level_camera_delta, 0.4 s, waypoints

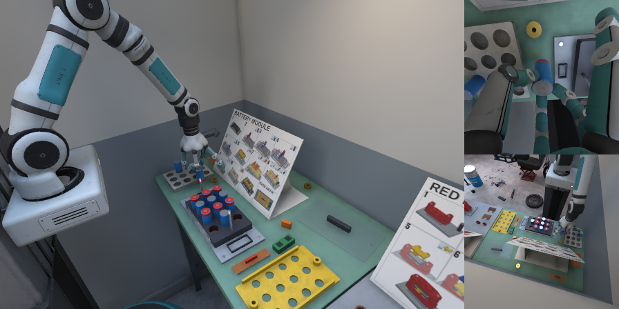R -191 542 886, 0 100 0, -47 0 -88, 27, tips 0 -20 146, 98 -31 141, 14 18 146, -13 18 146, -99 -32 140. Base. Camera 656, -5 49 87, 100 10 0

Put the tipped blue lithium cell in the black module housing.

R520430440500501500486t500516491i496501502m490488493r509488492l506502503 B500500500
